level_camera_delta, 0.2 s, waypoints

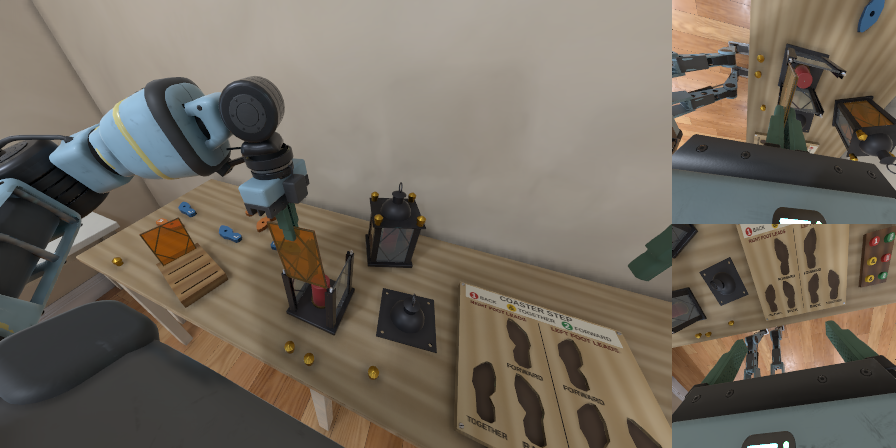R 381 187 128, 0 100 0, 92 0 -39, 110. L -82 283 310, 11 99 -5, 41 0 91, 3. Base. Head 23 40. Camera 591, 0 65 76, 100 0 0

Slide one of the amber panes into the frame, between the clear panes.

R500500500 L505510498503500505497
